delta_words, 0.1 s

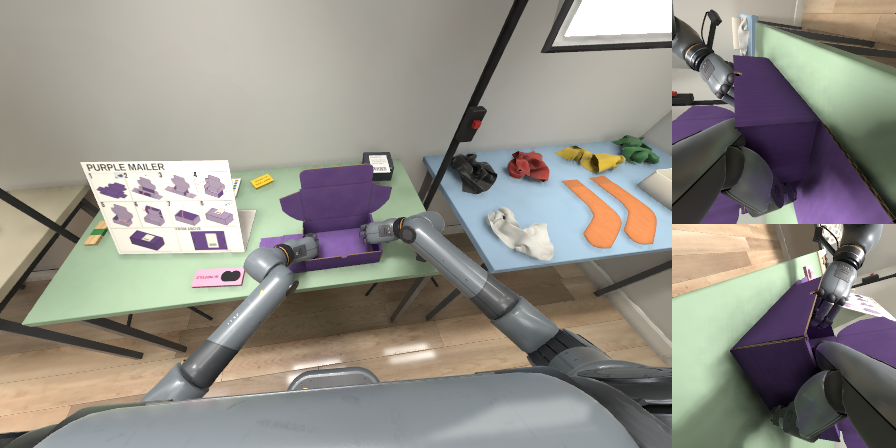R 126 638 442, -5 83 55, -100 0 -10, 5, tips 17 36 123, 24 57 124, 6 59 124, -14 59 121. L -103 636 407, -16 67 72, -98 -1 -20, 3, tips 14 -35 124, 24 -54 124, 6 -56 124, -13 -56 121. Base. Head -4 52. Camera 661, 0 79 62, 100 0 0

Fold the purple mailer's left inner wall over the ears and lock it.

R right 3 down 7 away 1 tipnear 4 tipright 1 close 5t501506498i500495499m500499500r500497499 L left 1 up 8 near 1 tipaway 1 cw 1 open 10t502502499i500496500m500497500r500497500 B500500500
